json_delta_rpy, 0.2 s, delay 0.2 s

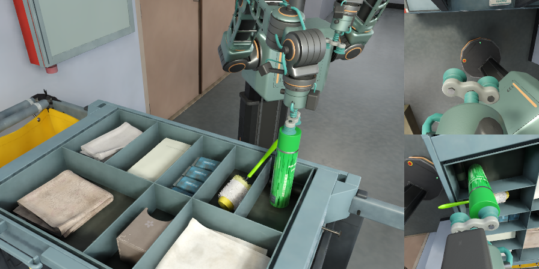R 641 -315 1239, -1 1 -100, 74 -68 -1, 40. L 385 -57 1314, -4 -12 -99, -89 -45 9, 40. Camera 1251 -706 1665, -81 23 -54, 27 96 0

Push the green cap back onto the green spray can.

{}
